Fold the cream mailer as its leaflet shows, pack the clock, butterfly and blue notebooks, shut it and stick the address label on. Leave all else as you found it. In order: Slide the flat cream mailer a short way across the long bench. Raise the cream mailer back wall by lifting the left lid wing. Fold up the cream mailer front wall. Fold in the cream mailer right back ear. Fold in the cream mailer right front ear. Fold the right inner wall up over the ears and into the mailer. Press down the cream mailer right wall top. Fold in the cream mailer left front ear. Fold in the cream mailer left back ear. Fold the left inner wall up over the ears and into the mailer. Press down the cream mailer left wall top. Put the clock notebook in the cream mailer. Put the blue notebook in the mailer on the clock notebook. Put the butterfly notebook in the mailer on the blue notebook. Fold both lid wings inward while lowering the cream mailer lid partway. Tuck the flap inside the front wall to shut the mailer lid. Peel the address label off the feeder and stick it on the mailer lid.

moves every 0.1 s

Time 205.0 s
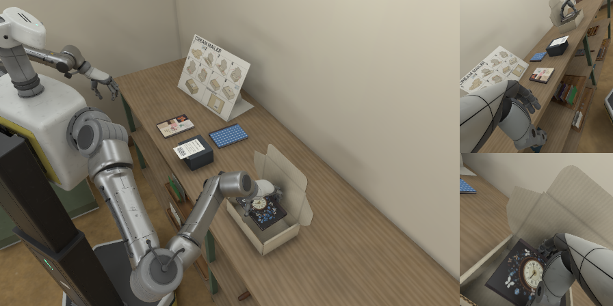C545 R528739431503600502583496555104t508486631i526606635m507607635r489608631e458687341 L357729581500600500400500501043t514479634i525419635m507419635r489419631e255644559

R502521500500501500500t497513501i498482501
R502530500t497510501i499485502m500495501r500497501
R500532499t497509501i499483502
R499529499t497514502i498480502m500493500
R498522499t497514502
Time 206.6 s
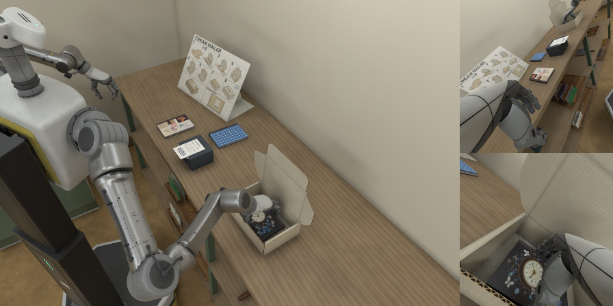C545 R529759431504600502584496554104t508485629i526612635m507609635r489612632e453701346 L357729581500600500400500501043t514479634i525419635m507419635r489419631e255644559

Rt499493497m500506500
Rt499492496
Rt499491496m500507500
hold
Rt499490496m500508499
R499499499t499490496m500509499
R499490498t499490496
R499477498t499494498i499504499m500508498r499503498
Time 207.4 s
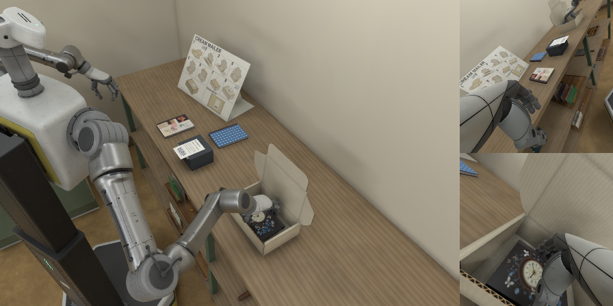C545 R528758431504600502584496554104t508484629i526612635m507611636r489613632e452700345 L357729581500600500400500501043t514479634i525419635m507419635r489419631e255644559

R499459499500500500500t500498500m500506498
R497448499t500498499i499507496m500509495r500507496e513465488
R489452504500495500500m499511494r500506497
R479466510500489500500i500504497m499508495
R471481521500481500500
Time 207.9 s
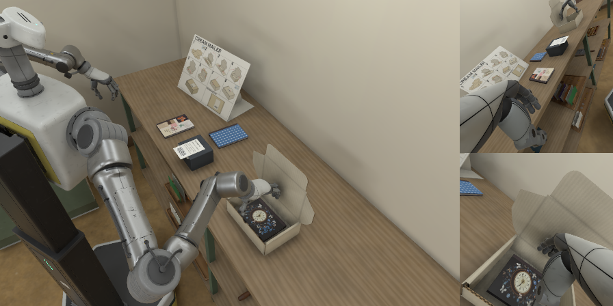C545 R524737432504600503580495560104t508482628i525620631m506622630r489621627e457685339 L357729581500600500400500501043t514479634i525420635m507419635r489419631e255644559

R465491531500474500500m501500500
R462497537500469501500m500498501
R461498539500468501500
R464498540500470501500m500499501
R467498542501472501500
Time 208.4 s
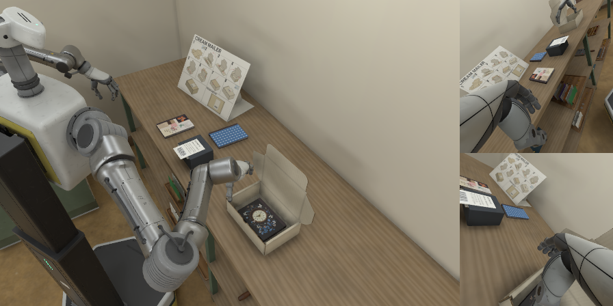C545 R506735451502600503540496592104t508482628i525620630m506621630r489621627e470672343 L357729581500600500400500501043t514479634i525419635m507419635r489419631e255644559

R477498547501476501500
R487499553501481501500
R495499557501484501500
R499499558501485500500
R500498558501486500500
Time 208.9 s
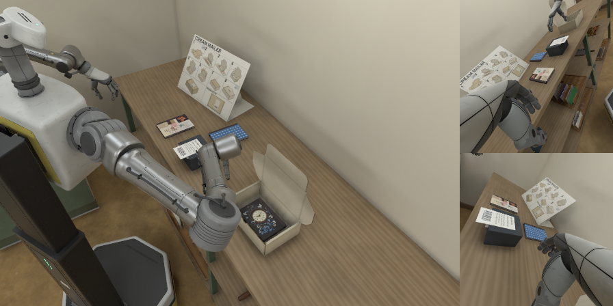C545 R499735479500600503506497600104t508482628i525620630m507621631r489621627e494667366 L357729581500600500400500501043t514479634i525419635m507419635r489419631e255644559

R499498558501487500500
R499498558502487500500e523528556
R499498559502486500500e518532558
R498498560501486500500
R498498560501486500500
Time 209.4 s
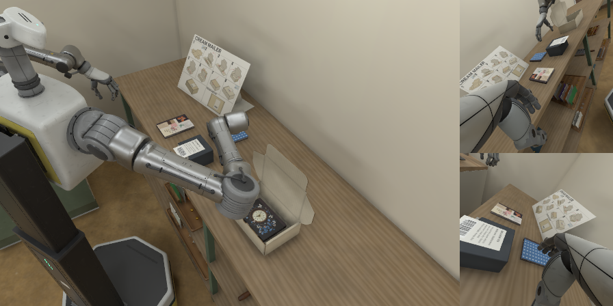C545 R499735509499600503481497598104t508482628i525620630m507621631r489621627e506680396 L357729581500600500400500501043t514479634i525419635m507419635r489419631e255644559

R498499559501486500500
R498498559501487500500
R498498557501487500500
R498500555502487499500
R498508541502491499500
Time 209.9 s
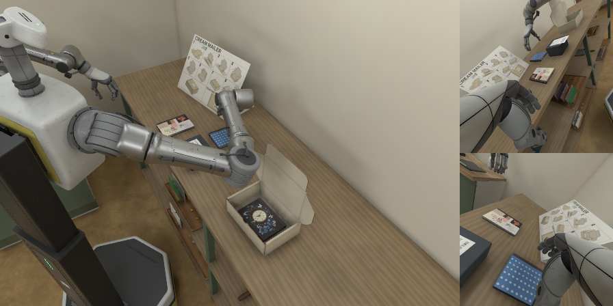C545 R499735540498600503458496591104t508482628i525620630m507621631r489621627e509687429 L357729581500600500400500501043t514479634i525419635m507419635r489419631e255644559

R498518524501495500500
R500527509
R500530501
R500522498
hold
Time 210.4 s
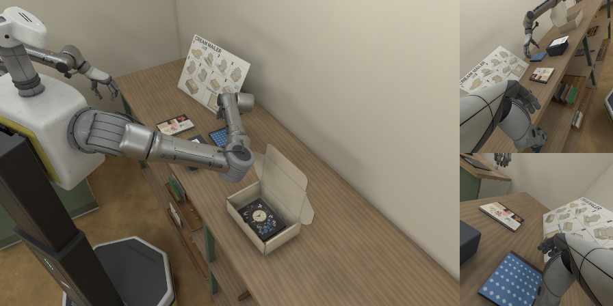C545 R499747546497600503454496588104t508482628i525620630m507621631r489621627e505693437 L357729581500600500400500501043t514479634i525419635m507419635r489419631e255644559

hold
hold
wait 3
R500499498
hold
hold
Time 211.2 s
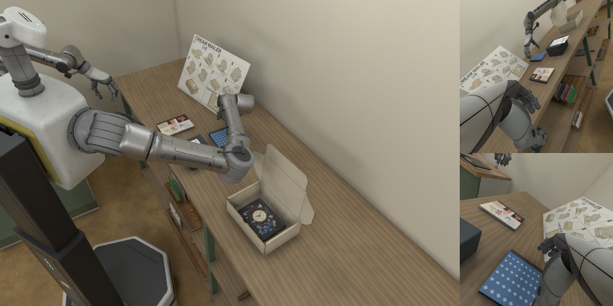C545 R499748546498600504454496589104t508482628i525620630m507621631r489621627e505694436 L357729581500600500400500501043t514479634i525419635m507419635r489419631e255644559

hold
R498516499
R497532500
R497533500
R499521499
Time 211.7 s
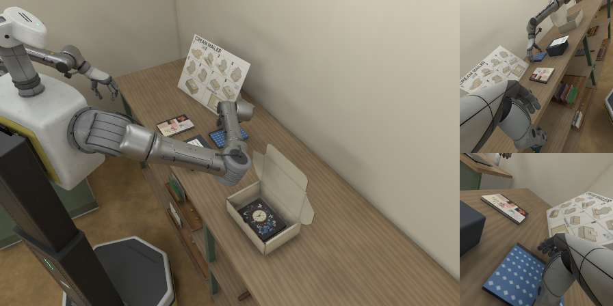C545 R498759547497600504454496588104t508482628i525620630m507621631r489621627e503698437 L357729581500600500400500501043t514479634i525419635m507419635r489419631e255644559

R499510498
hold
R500499499
Rt500502501i500499501m500498501r500498501
Rt501505503i500495503m500494503r500494503
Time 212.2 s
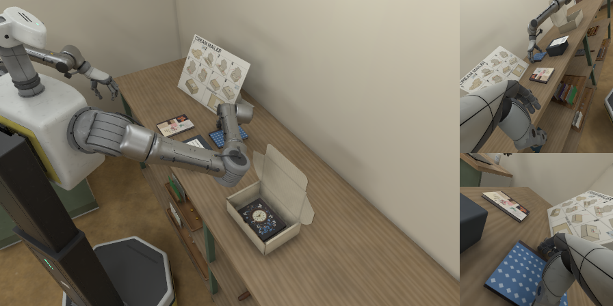C545 R498760546498600504454496589104t508482629i525620631m507620631r489620628e502700437 L357729581500600500400500501043t514479634i525419635m507419635r489419631e255644559

Rt501508505i500492505m500491504r500491504
Rt500505503i500490504m500490503r500489503
Rt500500499i500497501m500496501r500496501
Rt500506501i500499500m500502499r500499500
Rt500514503i500496501m500501500r500499501
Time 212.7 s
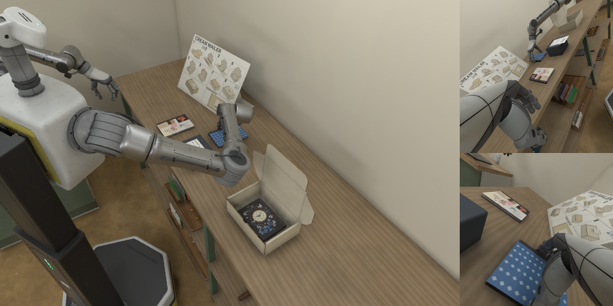C545 R498760546498600504454496589104t508485631i525612634m507612634r489611631e502699438 L357729581500600500400500501043t514479634i525419635m507419635r489419631e255644559

Rt500525506i500488504m500494502r500496501
Rt500524506m500493502
Rt500522504i499488503
R499500499t500522504m500496500
R499495499500499500500t500523504
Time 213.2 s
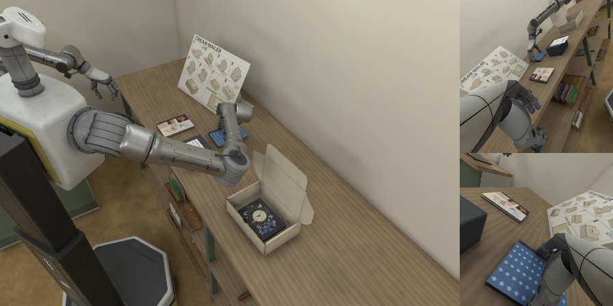C545 R498759546498600504454496589104t508488632i525610635m506610636r489610631e502699438 L357729581500600500400500501043t514479634i525419635m507419635r489419631e255644559

R499488499t500523504
R500478499t500523504
R500472499t500522503i500491502m500495500r500498500
R499471499t499513501i500496499m500495500
R499473499t498508501m500495500r500499500
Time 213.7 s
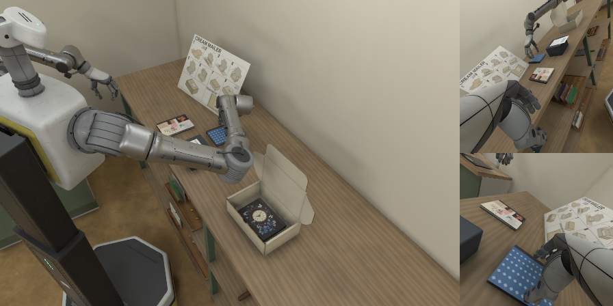C545 R498748546498600504453496588071t512512636i524595639m506604636r489606632e505695437 L357729581500600500400500501043t514479634i525419635m507419635r489419631e255644559

R500483499t498485498i501515497m500501500r500501500
Ri501514498
Rt498486497i501506498
Rt499503500i500494500m500498500
Rt500515502i500492500m500495500
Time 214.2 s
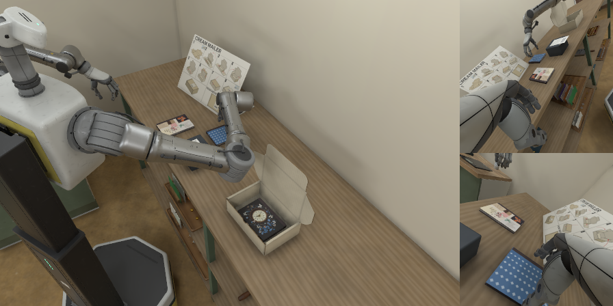C545 R498745547498600503453496588085t510501635i524600638m506604636r489607632e506693437 L357729581500600500400500501043t514479634i525419635m507419635r489419631e255644559

Rt500518502i500493500m500494500
Rt499512501i500496499m500497500
Rt498486498i500510498m500505500
Rt497483497r500499499
R499500500t497482497i500512498m500508499r500503499
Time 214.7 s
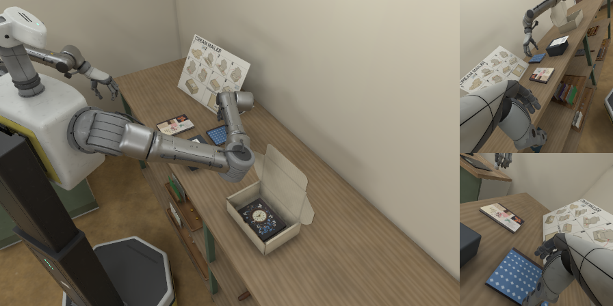C545 R498745547498600503453496588090t510499635i524605636m507605636r489606631e506693437 L357729581500600500400500501043t514479634i525419635m507419635r489419631e255644559

R498502501t498488498i500508499m500508500r500507500
R497504502t499489497i500510497m500510498r500510498
R497505502t499490495i500510495m500510496r500510496
R497504502t499491496i500508496m500508496r500508496
R497504502501499500500t499495497i500505497
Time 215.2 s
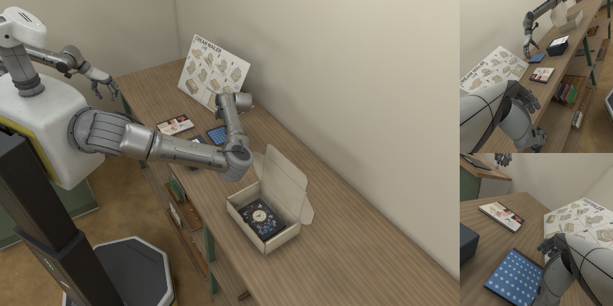C545 R497748548498600503453496588104t508483629i525619631m507619631r488620627e505694438 L357729581500600500400500501043t514479634i525419635m507419635r489419631e255644559

R497504503
R497505502
R497504502
R497505502
R498503502
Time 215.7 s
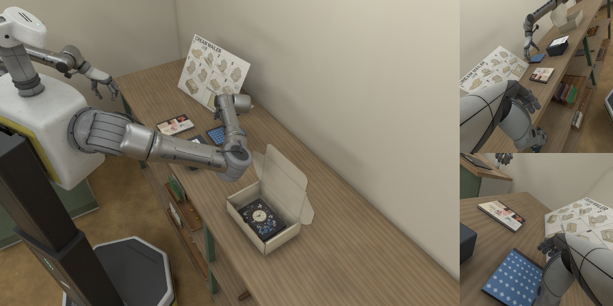C545 R496750550498600504452495588104t508482629i525620630m507620631r488621627e504696440 L357729581500600500400500501043t514479634i525419635m507419635r489419631e255644559

hold
hold
R499501498
R499512499500499500500
R499523499
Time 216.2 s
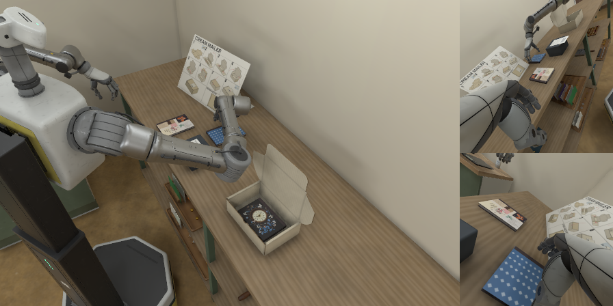C545 R495754550498600504452495587104t508482629i525620630m507620631r488621627e503697440 L357729581500600500400500501043t514479634i525419635m507419635r489419631e255644559

R500524499
R500517499
R500508499
hold
hold
Rt500502501i500499501m500498501r500497501
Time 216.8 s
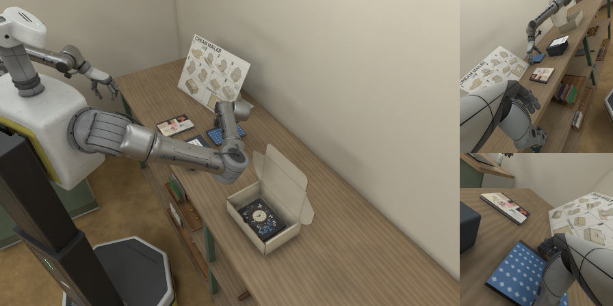C545 R495760550498600504451495587104t508482629i525620630m507620631r488621627e501700441 L357729581500600500400500501043t514479634i525419635m507419635r489419631e255644559

Rt501505503i500495503m500495503r500494503
Rt501508505i500492505m500491504r500491504
Rt501510504i500490504m500490503r500490503
Rt500502500i500499500m500501500r500495502
Rt500506501i500499500m500502499
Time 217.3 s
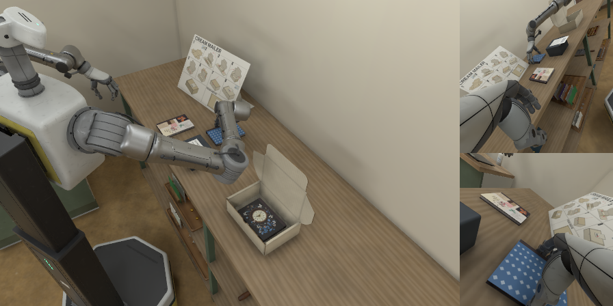C545 R495760550498600504451496587104t508486631i525613634m507613635r489611631e501700441 L357729581500600500400500501043t514479634i525419635m507419635r489419631e255644559

Rt500514502i500495501m500499499r500498501
Rt500522504i500489503m500494501
Rt500521503
R499494499t500523505i499487504m500493502r500497501
R499487499t500522505
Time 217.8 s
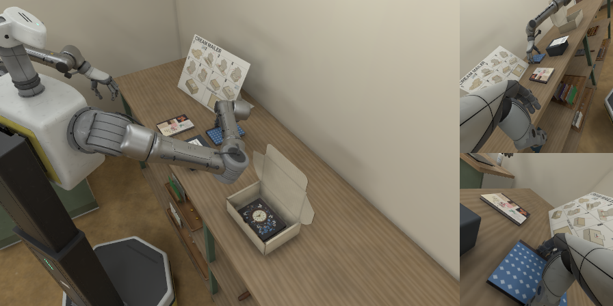C545 R495759550498600503452496587104t509490633i525612635m507611635r489612632e501700441 L357729581500600500400500501043t514479634i525420635m507419635r489419631e255644559

R500478499t500521504
R500472499t500522504
R500469499t500522504
R499471499t500522504
R500481499t500522504
